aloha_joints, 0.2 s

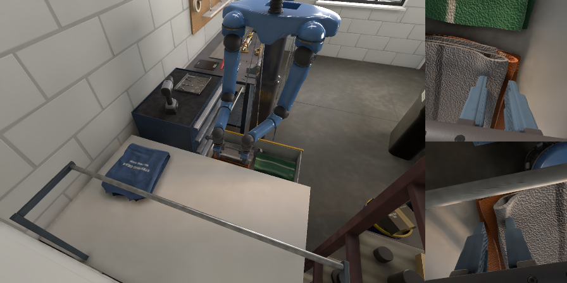R joints -14 10 78 1 -93 -83, 462 -117 747, -9 -1 -100, -99 -12 9, 26. L joints -21 7 81 3 -93 -62, 433 68 748, -9 -1 -100, 99 12 -9, 26. Torso joints 707. Base. Camera 1305 305 1902, -59 -33 -74, -47 88 -2
[-0.370, 0.126, 1.417, 0.044, -1.619, -1.077, 0.27, -0.246, 0.167, 1.364, 0.013, -1.616, -1.450, 0.27, 0.707, 0.000, 0.000, 0.000]

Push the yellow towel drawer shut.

[-0.380, 0.108, 1.444, 0.009, -1.566, -1.068, 0.27, -0.248, 0.139, 1.408, 0.003, -1.553, -1.447, 0.27, 0.707, 0.000, 0.000, 0.000]
